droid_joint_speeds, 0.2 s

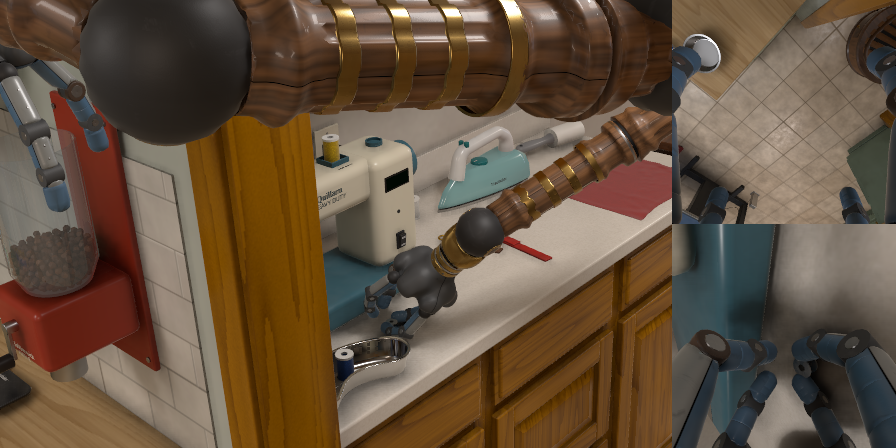R joints 37 54 -114 77 8 -39 -60, 801 -96 27, 66 16 -73, -67 56 -48, 29, tips 0 -23 177, 25 -1 177, -1 26 177, -24 0 177. L joints 79 98 -77 89 98 -103 102, 610 629 608, 0 0 -100, 0 -100 0, 195, tips 0 110 179, 110 0 179, 0 -110 179, -110 0 179. Torso joints 654. Camera -307 1001 953, 67 -60 -43, -69 -72 -8

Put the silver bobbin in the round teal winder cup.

[-0.01, 0.00, 0.00, 0.00, 0.00, -0.01, 0.00, 0.86, 0.000, 0.000, 0.000, 0.000, 0.000, 0.000, 0.000, 0.000, 0.000, 0.000, 0.000, 0.000, 0.00, 0.00, 0.00, 0.00, 0.00, 0.00, 0.00, 0.00, 0.000, 0.000, 0.000, 0.000, 0.000, 0.000, 0.000, 0.000, 0.000, 0.000, 0.000, 0.000, 0.001]
